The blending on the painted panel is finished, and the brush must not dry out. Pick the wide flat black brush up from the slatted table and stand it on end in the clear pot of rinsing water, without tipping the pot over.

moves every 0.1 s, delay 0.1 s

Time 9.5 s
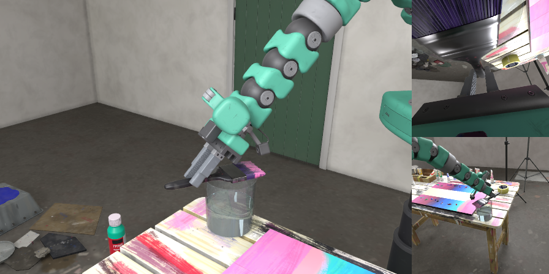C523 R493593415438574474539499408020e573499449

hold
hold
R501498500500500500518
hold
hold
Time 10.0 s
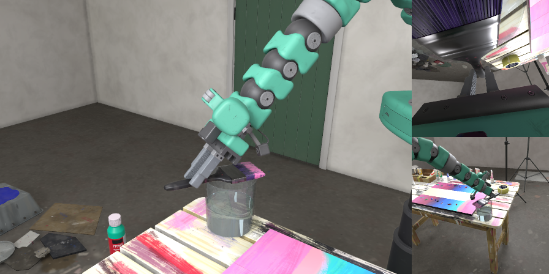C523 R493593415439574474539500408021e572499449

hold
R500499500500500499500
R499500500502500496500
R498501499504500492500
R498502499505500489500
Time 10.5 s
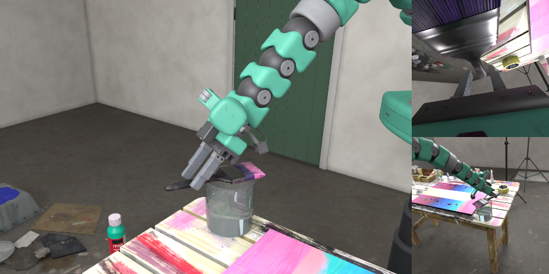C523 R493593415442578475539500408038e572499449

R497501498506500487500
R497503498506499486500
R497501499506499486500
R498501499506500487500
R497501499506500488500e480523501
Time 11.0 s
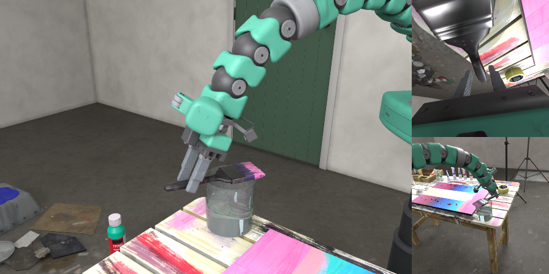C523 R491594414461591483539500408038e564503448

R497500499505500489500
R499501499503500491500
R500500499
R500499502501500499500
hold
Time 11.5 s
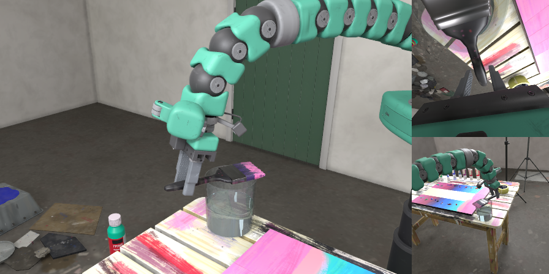C523 R490596414478597490539500408038e556513448

hold
hold
hold
hold
R500497499
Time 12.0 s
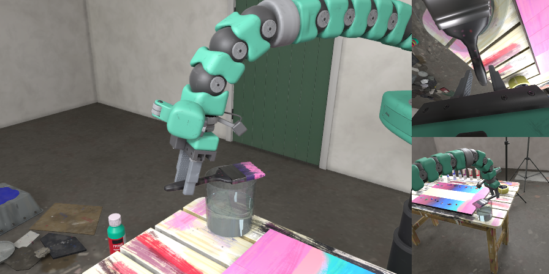C523 R490595414478597491539500408038e556513448

hold
R501498500
hold
hold
R500498500500500500462
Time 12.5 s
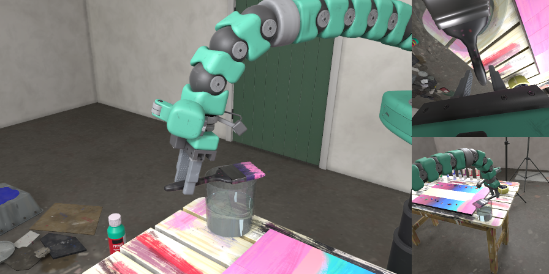C523 R490595414478597491539500408038e556513448

hold
hold
R501499500
hold
hold
R500493500499500502500
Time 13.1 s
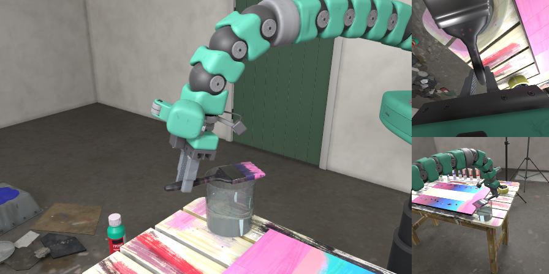C523 R490595414478597491539500408020e556513448

R499482500499500506500
R497473499498500510500
R494473497496500512500
R490473495495500514500
R488472494494500515500
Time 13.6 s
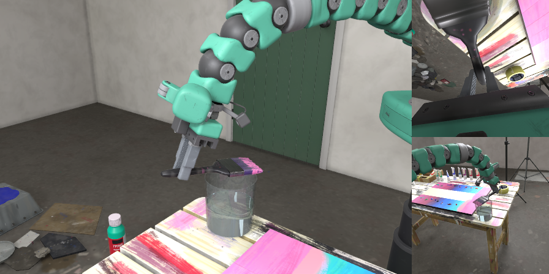C523 R488588413467594488539502408020e562503448

R491475495493500516500
R497480499492500517500
R504487502492500517500
R508489504493500516500
R510492504493500516500
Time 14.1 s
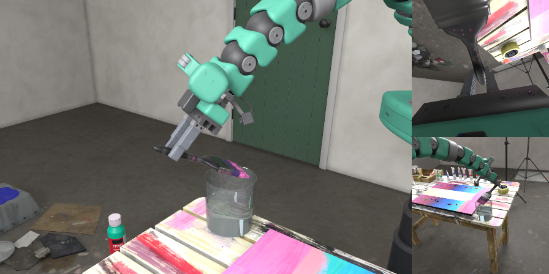C523 R484576411441577477539502408020e572493448

R512494505493501516500
R514498506493501516500
R515499507493500516500
R516503508493500516500
R517510508494501515500
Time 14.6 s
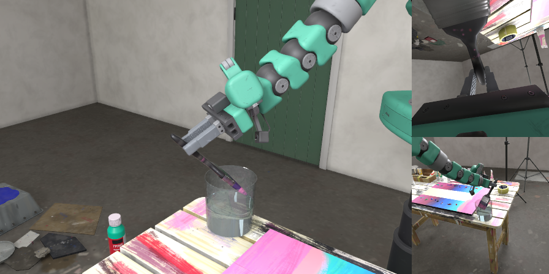C523 R490573414420552468538502407020e581493448

R516517507495501512500
R512521505497500508500
R507523504498500504500
R503519501
R502513500
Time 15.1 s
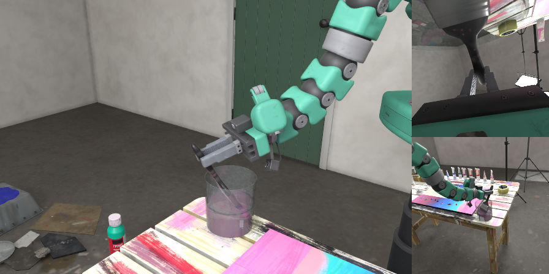C523 R498582418411529465537501407021e583507445

R501504499501500499500
hold
R500498500
hold
hold
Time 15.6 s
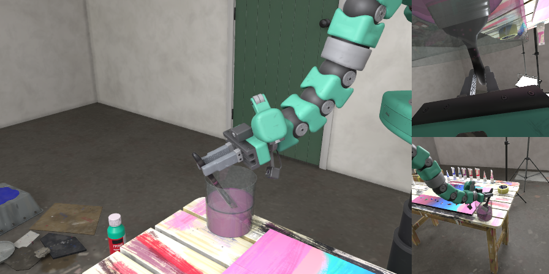C523 R499586418411530465537502407021e582510445

R501498500500500501524
hold
hold
hold
R502497501
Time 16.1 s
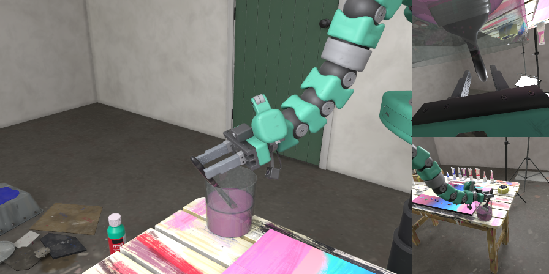C523 R499586418411530465537502407045e582510444

R508488503
R514477506
R514467506
R511462505500500499500
R507462503
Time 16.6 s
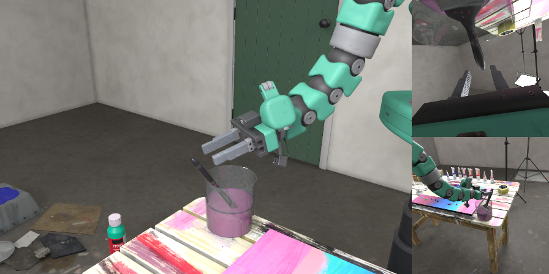C523 R503577419411530465537502407045e587502446

R505469502
R503483501
hold
hold
hold
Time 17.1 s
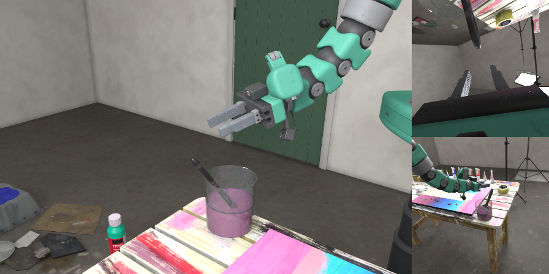C523 R505565420411530465537501407045e593491448

hold
hold
hold
hold
hold
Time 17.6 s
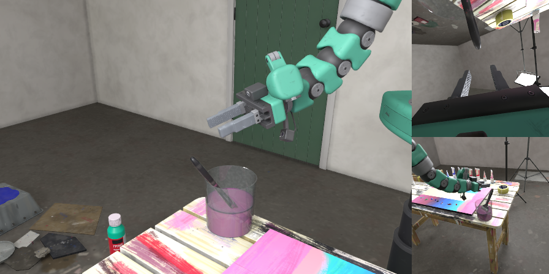C523 R505565420411530465537501407045e593491448

hold
hold
hold
hold
hold
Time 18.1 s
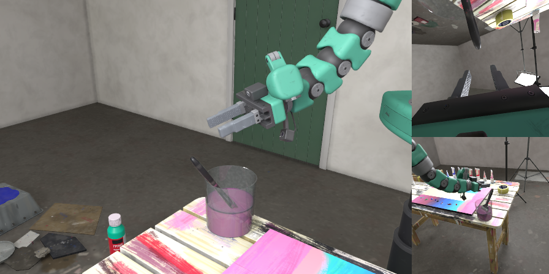C523 R505565420411530465537501407045e593491448

done
